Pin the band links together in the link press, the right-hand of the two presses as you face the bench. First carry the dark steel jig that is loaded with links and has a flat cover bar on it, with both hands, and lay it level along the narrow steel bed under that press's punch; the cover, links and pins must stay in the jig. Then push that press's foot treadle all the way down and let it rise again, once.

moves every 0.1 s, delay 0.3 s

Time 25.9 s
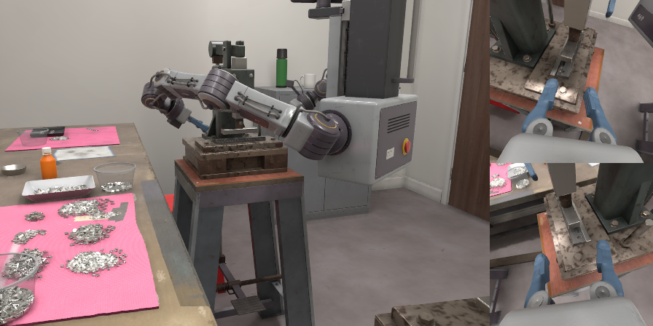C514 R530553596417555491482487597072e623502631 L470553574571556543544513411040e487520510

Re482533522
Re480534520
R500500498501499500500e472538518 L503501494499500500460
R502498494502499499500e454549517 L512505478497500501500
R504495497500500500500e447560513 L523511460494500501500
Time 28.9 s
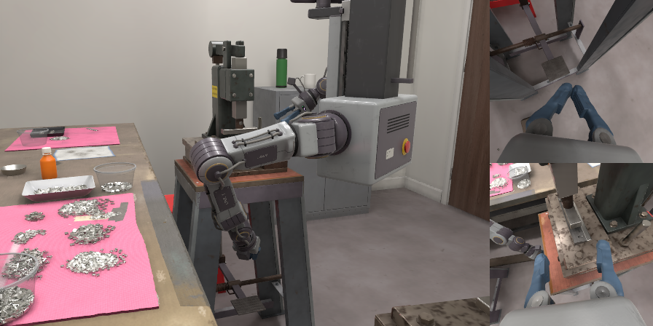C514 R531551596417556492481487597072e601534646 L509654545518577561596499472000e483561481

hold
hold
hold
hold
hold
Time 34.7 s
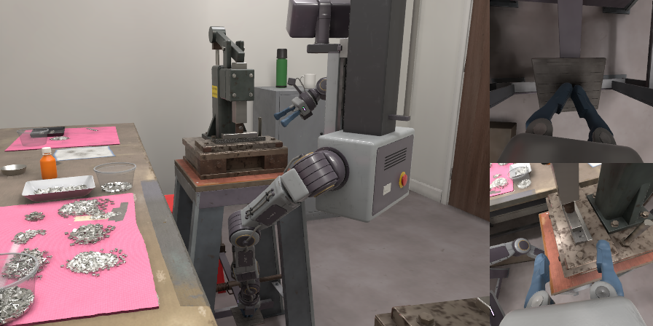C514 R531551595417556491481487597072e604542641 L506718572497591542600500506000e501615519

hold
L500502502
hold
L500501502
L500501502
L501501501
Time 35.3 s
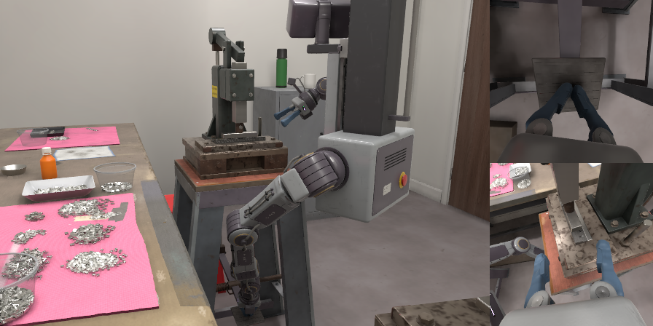C514 R531551595417556491481487597072e604542641 L506717572497591542600500506000e500614519

L501501501
L501501501
L501501501
L501501501
hold
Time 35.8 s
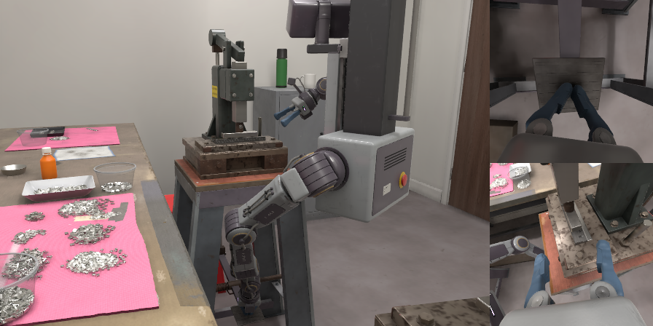C514 R531551595417555491481487597072e604542641 L506716572497591542600500506000e499614519

hold
L501498501
L501492500
L501485500
L501481500
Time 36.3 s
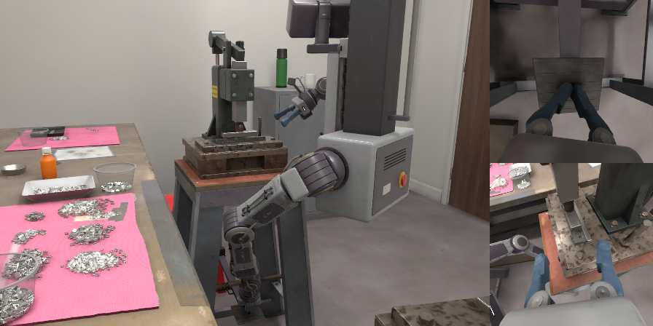C514 R531551595417555491481487597072e604542641 L506715571497591542600500506000e498613518

L501478501
L501475500500500500540
L502471496501501500540
L502465489503501500540
L504458477506503500540
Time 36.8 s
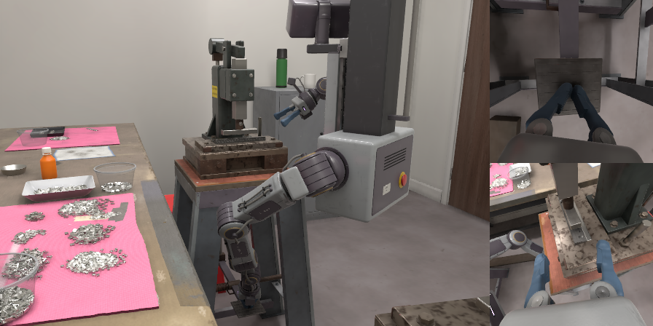C514 R531551596417555491481487597072e604542641 L506707571497591542600500507000e493607516

L505456465509505500540
L507456456511506500540
L509456452512506499540
L510458452512506499535
L509461456511506499500
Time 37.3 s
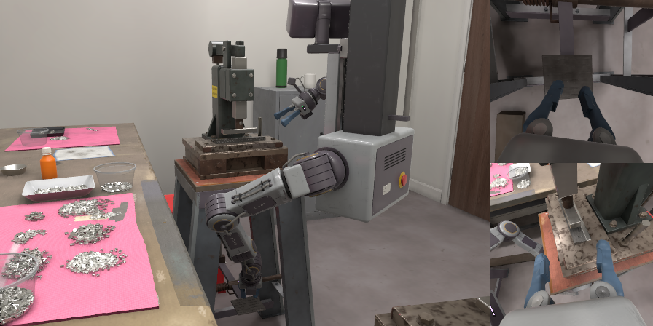C514 R531551596417555491481487597072e604542641 L507694564498588548600500503033e485597503

L507468465509505500500
L505476475507503500500
L504485486505502500500
hold
hold
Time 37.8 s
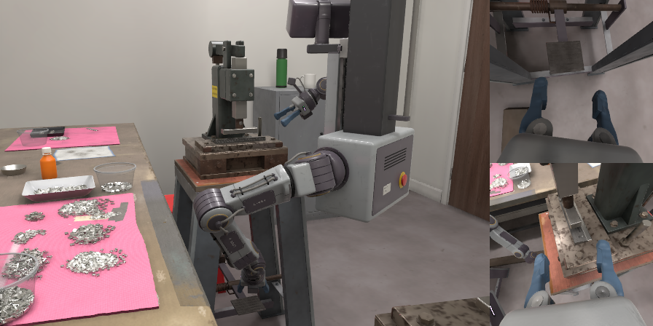C514 R531551595417555491481487597072e604542641 L510679547503581559600500495072e484588481

hold
hold
hold
hold
hold
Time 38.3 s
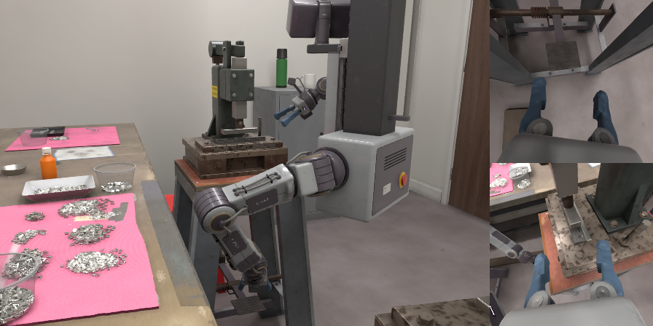C514 R531551596417556491481487597072e604542641 L510676545504579562600500494072e485587478

hold
hold
hold
hold
hold
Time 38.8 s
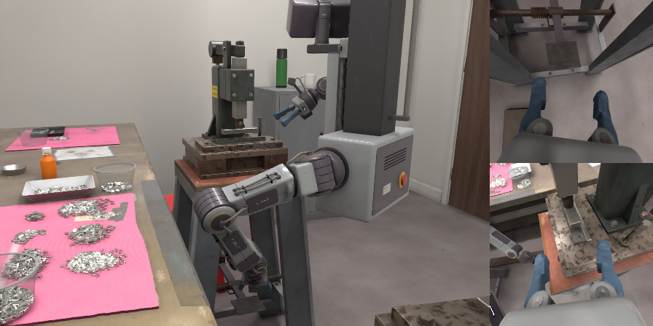C514 R531551596417556491481487597072e604542641 L511676545504579562600500494072e485587478

hold
hold
hold
hold
hold
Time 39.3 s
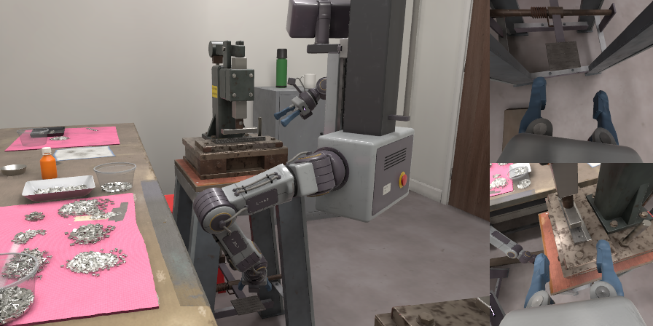C514 R531551596417556491481487597072e604542641 L511676545504579562600500494072e485587478

done
